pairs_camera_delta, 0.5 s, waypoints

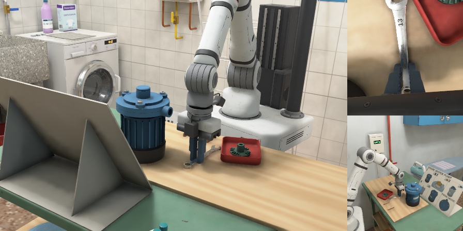R 64 115 1034, -3 93 35, 79 24 -57, 12. Base. Camera 493, 3 -94 -35

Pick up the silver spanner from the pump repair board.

position x=+1 y=-43 z=-17 rotation rx=-0.1 ry=+0.0 rz=+0.0 grip=-12
